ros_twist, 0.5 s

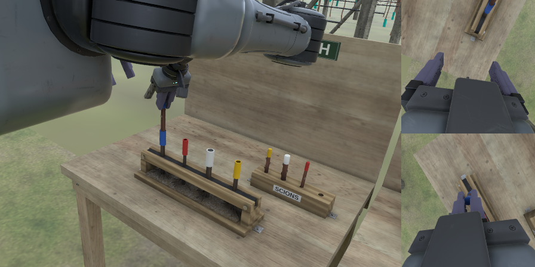R 473 135 265, 16 43 -89, 94 -35 0, 13. L 476 323 298, 11 -41 -91, -97 -25 0, 94. Base. Camera -220 -513 627, 73 53 -43, 61 -79 6

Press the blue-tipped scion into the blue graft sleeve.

right_twist: {linear: {x: 0.000, y: 0.000, z: -0.003}, angular: {x: 0.01, y: -0.01, z: 0.00}}
right_gripper: {position: 0.038}
left_twist: {linear: {x: 0.000, y: 0.000, z: 0.000}, angular: {x: 0.00, y: 0.00, z: 0.00}}
left_gripper: {position: 0.094}
cmd_vel: {linear: {x: 0.000, y: 0.000}, angular: {z: 0.000}}
